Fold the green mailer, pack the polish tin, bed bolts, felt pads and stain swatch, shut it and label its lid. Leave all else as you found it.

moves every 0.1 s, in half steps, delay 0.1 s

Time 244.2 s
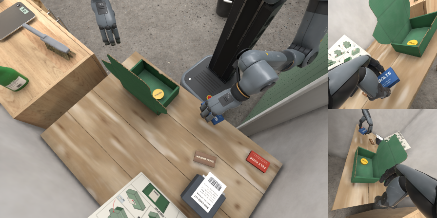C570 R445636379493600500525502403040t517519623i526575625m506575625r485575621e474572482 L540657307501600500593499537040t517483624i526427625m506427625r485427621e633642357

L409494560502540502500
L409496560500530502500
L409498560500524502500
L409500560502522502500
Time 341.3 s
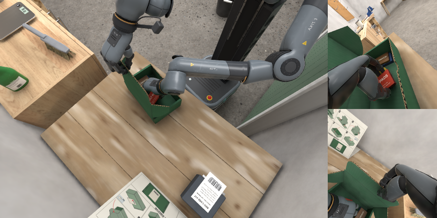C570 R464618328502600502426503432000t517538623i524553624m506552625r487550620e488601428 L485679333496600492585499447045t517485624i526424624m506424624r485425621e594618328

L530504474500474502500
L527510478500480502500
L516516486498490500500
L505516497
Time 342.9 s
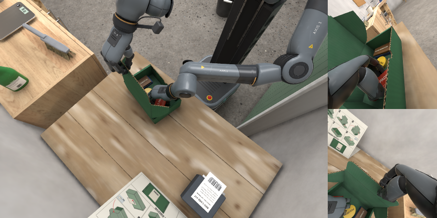C570 R464618328502600503426503432000t517538623i524553624m506552625r487550621e488602428 L491683328497600491594500466045t518485624i526424624m506424624r485426620e603622328

hold
hold
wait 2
Lt501486498i499509499m500503500
Lt500494500i500504500m500501500
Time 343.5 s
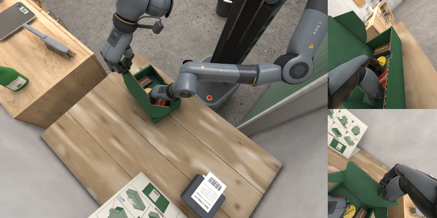C570 R464618328502600502426503432000t517538623i524553624m506552625r487550621e488601428 L492683328498600491594499467045t518485624i526424624m506424624r485426620e603622328

Lt500501500i500499500m500499500r500499500
hold
Lt500501500i500498500m500498500r500497500
Lt500502500i500498500m500498500r500497500
Lt500504500i500495500m500495500r499494500
Lt500505500i501493500m500494500r499492500
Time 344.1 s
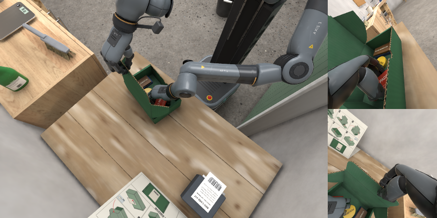C570 R464618328502600503426503432000t517538623i524553624m506552625r487550621e488601428 L492683328498600491594499466050t517488624i526422625m506422624r485424620e603622328

Lt500503500r499493501
Lt500501500
Li500499500
hold
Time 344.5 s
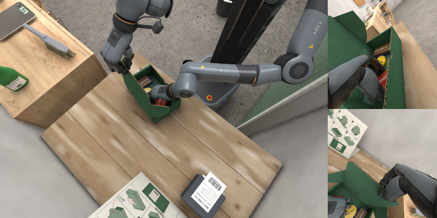C570 R464618328502600503426503432000t517538623i524553624m506552625r487550621e488601428 L492683328498600491594499466060t517492624i527415625m506416624r484415621e603622328

hold
L498460500t500495500i500505500m500504500r500504500
L498418500t500490500i499510500m500510500r501510500
L498400500t500497500i500502500m500501500r501506500
L503408496500502500500t500492499i500504500m500502500r501506500
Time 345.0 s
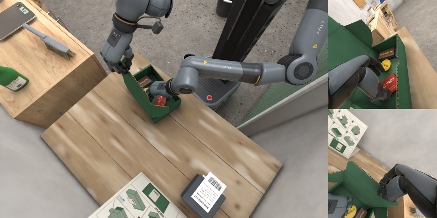C570 R464618328502600503426503432000t517538623i524553624m506552625r487550621e488601428 L491669328497600491594500467046t517485624i526422625m506422624r485423621e604619325

L512428488495512503500t500498500i500503500m500503500
L525452481491522507500t500496500m500505500r500503500
L534476477488528510500i500504500m500504500
L536492475488530510500t500494500i500503500m500501500
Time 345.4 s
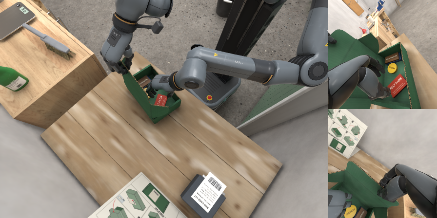C570 R464618328502600502426503432000t517538623i524553624m506552625r487550621e488601428 L494658324492599487590501456041t517482624i526425625m506425624r485425621e607614321

L536500475488530510500t500499500i500501500m500501500
L534500475488530510500t500496499i500503500m500502500
L534504477488530510500t500502500i500499500m500501500
L532514476490528511500i500499500
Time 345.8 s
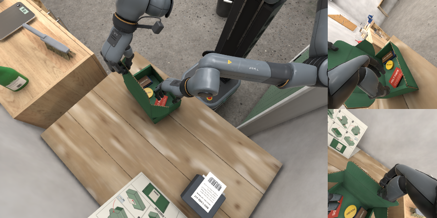C570 R464618328502600502426503432000t517538623i524553624m506552625r487550621e488601428 L502658319480596481577503437035t517478623i526427625m506426624r485426621e616611318

L523544481493522507500
L512570486495514503500
L505572495
L498554498
